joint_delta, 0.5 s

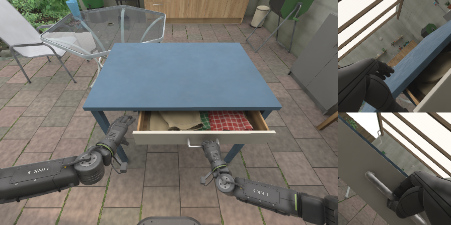R joints 20 48 -79 100 -71 -53 122, 460 -162 697, 69 14 -71, 69 14 71, 0, tips 14 35 102, 17 42 103, 5 36 101, -10 37 100, -23 44 91. L joints 37 65 -80 135 -31 -55 93, 445 153 846, 57 -16 -81, -78 22 -59, 81, tips 12 11 103, 17 -89 104, 3 -90 105, -11 -90 102, -23 -88 85. Torso joints 672. Base. Head 0 50. Camera 129 0 1338, 64 0 -77, 0 -100 0

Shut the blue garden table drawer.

R573438518380513559539500t504532479i500487492m499497498r500500500l500500500 L498500500499497501502500t500500501i500500500m500500500r500500500l500500500 T501 E499500
